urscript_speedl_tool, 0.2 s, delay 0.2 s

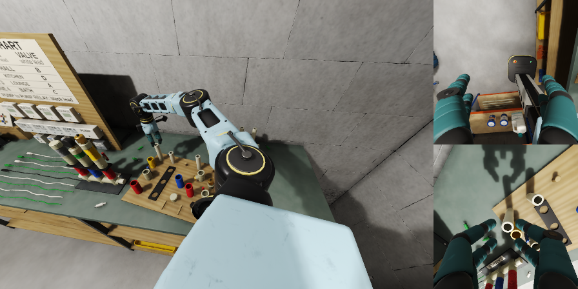R -327 505 574, -6 100 7, 60 10 -80, 30, tips 19 -23 131, 19 23 131, -19 23 131, -19 -23 131. L -299 267 -270, 0 100 0, 27 0 96, 112, tips 19 66 131, 19 -66 131, -19 -66 131, -19 66 131. Base. Head -74 43. Camera 662, 0 68 73, 100 0 0

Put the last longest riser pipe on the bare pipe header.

speedl(in_tool([-0.003, 0.011, 0.070, 0.02, -0.04, 0.00]), a=5) # right
rq_move(210) # right
set_thumb([0.000, 0.015, 0.000]) # right
set_index([0.000, -0.010, 0.000]) # right
set_middle([0.000, -0.013, 0.000]) # right
set_ring([0.000, 0.013, 0.000]) # right
speedl(in_tool([0.000, 0.000, 0.000, 0.00, 0.00, 0.00]), a=5) # left
rq_move(0) # left
set_thumb([0.000, 0.000, 0.000]) # left
set_index([0.000, 0.000, 0.000]) # left
set_middle([0.000, 0.000, 0.000]) # left
set_ring([0.000, 0.000, 0.000]) # left
set_base([0.000, 0.000, 0.00])
set_head([0.00, 0.00])
